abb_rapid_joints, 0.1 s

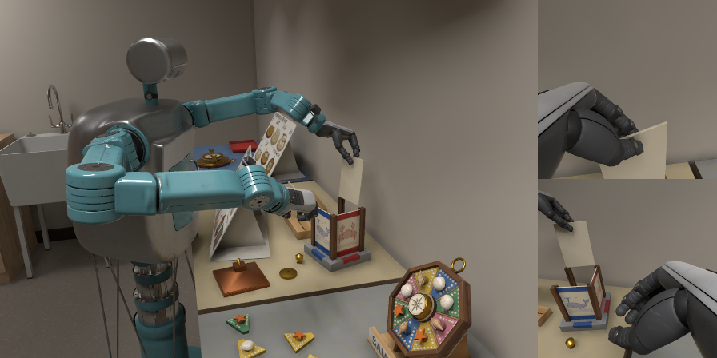R joints 107 73 -106 107 -53 35 -167, 486 -221 252, -19 68 -71, 96 26 0, 15, tips 15 32 124, 21 61 125, 4 62 126. L joints 105 29 -92 96 50 -71 122, 633 69 302, 34 -49 -80, -83 -56 0, 0, tips 16 -41 124, 21 -54 126, 5 -53 125. Torso joints 306. Base. Camera 566 -1136 648, -14 94 -32, 99 14 -4
T_ROB_R: MoveAbsJ [107.1,73.1,-106.4,107.4,-52.9,35.1,-166.7], vmax, fine, tool0;
T_ROB_R: g_MoveTo 15.0;
T_ROB_R: Set_thumb [14.8,31.6,124.5];
T_ROB_R: Set_index [20.9,61.4,125.2];
T_ROB_R: Set_middle [3.8,61.8,125.6];
T_ROB_L: MoveAbsJ [105.0,29.1,-91.8,96.3,50.4,-70.5,122.1], vmax, fine, tool0;
T_ROB_L: g_MoveTo 0.0;
T_ROB_L: Set_thumb [16.2,-41.4,124.2];
T_ROB_L: Set_index [21.2,-54.3,125.5];
T_ROB_L: Set_middle [4.8,-53.3,125.2];
Set_torso [305.7];
Set_base [0.0,0.0,0.0];

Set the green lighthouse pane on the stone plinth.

T_ROB_R: g_MoveTo 15.2;
T_ROB_R: Set_thumb [14.7,31.7,124.5];
T_ROB_L: MoveAbsJ [104.8,29.3,-92.6,97.7,47.6,-70.5,122.9], vmax, fine, tool0;
T_ROB_L: Set_thumb [19.1,-60.9,116.3];
T_ROB_L: Set_index [20.2,-43.3,121.1];
T_ROB_L: Set_middle [4.9,-46.2,121.7];
